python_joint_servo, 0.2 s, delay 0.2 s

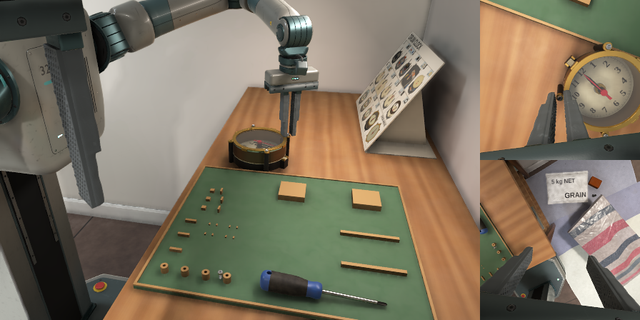R joints 150 71 -116 105 -63 115 -109, 428 -487 347, 0 0 -100, -58 -81 0, 92. L joints 112 50 -116 113 -81 77 -3, 553 285 81, 0 1 -100, -89 -47 0, 13. Torso joints 618. Base. Camera 626 -665 508, -19 86 -48, 98 21 0
right.servo_j([2.621, 1.243, -2.025, 1.835, -1.106, 2.014, -1.896])
right.gripper.move(0.092)
left.servo_j([1.954, 0.875, -2.018, 1.976, -1.407, 1.346, -0.059])
left.gripper.move(0.013)
torso.move(0.618)
base.move(0.000, 0.000, 0.000)

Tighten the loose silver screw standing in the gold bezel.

right.servo_j([2.621, 1.244, -2.025, 1.836, -1.106, 2.013, -1.895])
left.servo_j([1.992, 0.863, -2.073, 1.972, -1.386, 1.314, 0.959])
